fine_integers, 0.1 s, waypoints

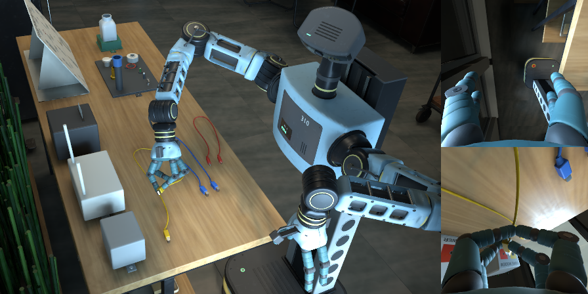R 483 -80 901, 13 52 -84, -75 61 26, 0, tips 19 -4 109, 19 8 109, -19 -4 123, -19 -25 132. L 342 370 1041, 0 0 -100, 0 -100 0, 112, tips 19 66 131, 19 -66 131, -19 -66 131, -19 66 131. Base. Camera 817 835 1863, -37 -68 -64, -90 43 7
48265,-8029,90147,-10792,25044,6351,0,1857,-422,10937,1857,799,10929,-1857,-381,12266,-1857,-2540,13173,34187,37008,104064,31385,-5,-31,11170,1857,6607,13106,1857,-6614,13101,-1857,-6614,13101,-1857,6608,13104,0,0,0

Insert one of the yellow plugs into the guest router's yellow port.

48520,-11915,90742,-7776,25812,9164,78,1857,-205,10766,1857,501,10709,-1857,-1212,11777,-1857,-602,12557,34189,37064,104010,31405,-6,-13,11170,1857,6607,13106,1857,-6614,13101,-1857,-6614,13101,-1857,6608,13104,16,7,1
